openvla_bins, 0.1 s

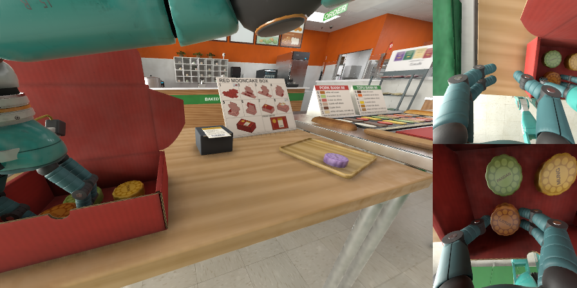R -251 108 224, -3 91 42, 96 -10 27, 46, tips 0 -32 145, 12 30 146, -12 32 146. L -406 25 167, -9 77 63, 95 -12 28, 29, tips 0 24 146, 12 -22 146, -12 -22 146. Base. Head -17 22. Camera 228, 0 -93 -38

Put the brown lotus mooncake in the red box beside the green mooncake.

128 131 130 128 128 128 64 128 128 128 128 128 128 128 128 128 128 128 128 128 128 128 59 128 128 128 128 128 128 128 128 128 128 128 128 128 128
